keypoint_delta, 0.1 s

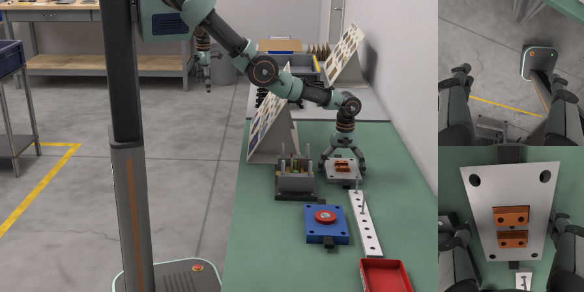R 400 768 1528, 0 100 2, 100 0 -9, 121, tips 0 -69 145, 12 68 146, -12 68 146. L -72 629 2080, 0 100 0, 24 0 -97, 126, tips 0 75 145, 12 -74 147, -12 -74 147. Base. Camera 783, -1 40 91, 100 2 0

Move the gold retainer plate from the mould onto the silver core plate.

R500492500504499500495499501t500500500i500500500m500500500 L500500500 B500500500
